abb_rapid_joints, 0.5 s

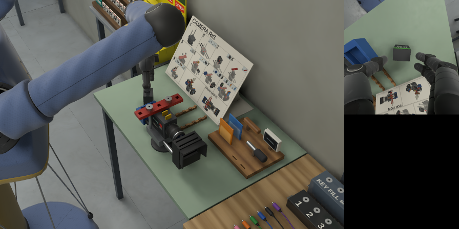R joints 116 -3 -112 108 -60 17 121, 581 220 119, 0 0 -100, 19 98 1, 70, tips 0 -47 176, 15 45 178, -15 45 178. Torso joints 628. Base. Camera 406 -1204 1342, 14 70 -70, 98 -20 -1
MoveAbsJ [115.7,-2.8,-111.9,107.5,-60.3,17.5,120.9], vmax, fine, tool0;
g_MoveTo 70.0;
Set_thumb [0.0,-47.1,176.4];
Set_index [15.2,45.5,178.0];
Set_middle [-15.2,45.5,177.8];
Set_torso [627.7];
Set_base [0.0,0.0,0.0];

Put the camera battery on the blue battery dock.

MoveAbsJ [112.3,-4.0,-113.9,106.6,-59.9,14.3,120.6], vmax, fine, tool0;
g_MoveTo 70.7;
Set_thumb [0.0,-46.9,176.7];
Set_index [15.2,46.0,178.1];
Set_middle [-15.2,45.8,177.8];
